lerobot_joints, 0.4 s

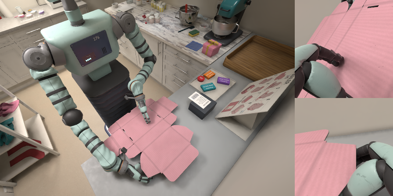R joints 34 11 -9 43 97 -29 -8, 621 -124 915, 25 81 -53, 97 -24 9, 44, tips 13 11 105, 18 67 105, 4 68 105. L joints 13 25 -53 113 9 -77 69, 376 54 916, 23 -1 -97, -92 31 -22, 81, tips 12 11 103, 18 -89 104, 3 -90 104. Torso joints 401. Base. Camera 748 -173 1676, -50 35 -79, 64 76 -7
{"right_j1.pos": 34.2, "right_j2.pos": 11.3, "right_j3.pos": -9.4, "right_j4.pos": 43.4, "right_j5.pos": 96.9, "right_j6.pos": -29.3, "right_j7.pos": -7.6, "right_grip.pos": 54, "right_thumb_x.pos": 12.9, "right_thumb_y.pos": 11.3, "right_thumb_z.pos": 104.7, "right_index_x.pos": 17.7, "right_index_y.pos": 67.5, "right_index_z.pos": 105.3, "right_middle_x.pos": 3.6, "right_middle_y.pos": 68.0, "right_middle_z.pos": 105.2, "left_j1.pos": 13.1, "left_j2.pos": 25.1, "left_j3.pos": -53.1, "left_j4.pos": 113.1, "left_j5.pos": 8.9, "left_j6.pos": -76.7, "left_j7.pos": 69.0, "left_grip.pos": 100, "left_thumb_x.pos": 12.1, "left_thumb_y.pos": 10.7, "left_thumb_z.pos": 103.1, "left_index_x.pos": 17.8, "left_index_y.pos": -89.4, "left_index_z.pos": 104.1, "left_middle_x.pos": 3.2, "left_middle_y.pos": -90.1, "left_middle_z.pos": 104.4, "t1.pos": 400.8, "forward.pos": 0.0, "left.pos": 0.0, "turn_left.pos": 0.0}

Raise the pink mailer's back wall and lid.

{"right_j1.pos": 34.4, "right_j2.pos": 9.9, "right_j3.pos": -11.5, "right_j4.pos": 44.4, "right_j5.pos": 93.5, "right_j6.pos": -26.6, "right_j7.pos": -4.5, "right_grip.pos": 54, "right_thumb_x.pos": 12.9, "right_thumb_y.pos": 11.2, "right_thumb_z.pos": 104.6, "right_index_x.pos": 17.6, "right_index_y.pos": 67.6, "right_index_z.pos": 104.5, "right_middle_x.pos": 3.5, "right_middle_y.pos": 67.1, "right_middle_z.pos": 105.5, "left_j1.pos": 15.8, "left_j2.pos": 24.6, "left_j3.pos": -51.4, "left_j4.pos": 111.2, "left_j5.pos": 19.3, "left_j6.pos": -80.7, "left_j7.pos": 67.9, "left_grip.pos": 100, "left_thumb_x.pos": 13.9, "left_thumb_y.pos": 9.8, "left_thumb_z.pos": 103.1, "left_index_x.pos": 17.8, "left_index_y.pos": -89.0, "left_index_z.pos": 104.3, "left_middle_x.pos": 3.6, "left_middle_y.pos": -88.4, "left_middle_z.pos": 105.8, "t1.pos": 401.0, "forward.pos": 0.0, "left.pos": 0.1, "turn_left.pos": 0.0}
